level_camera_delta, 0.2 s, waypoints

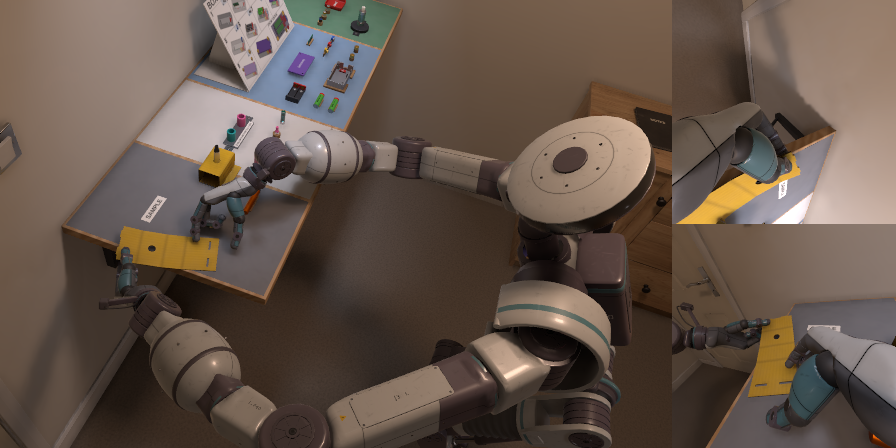R -130 1195 887, -5 73 -68, -98 11 19, 53, tips 22 8 154, 21 108 155, 8 54 93. L -335 1198 811, -29 -8 95, 29 -96 1, 0, tips 21 -50 153, 25 -66 154, 9 -56 78. Base. Camera 1222, 11 77 63, 99 -15 0

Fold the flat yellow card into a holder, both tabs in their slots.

R500512500500500495501t500500500i495502499m500500500 L501489500500499519500t503473488i505527486m500500500 B500500500
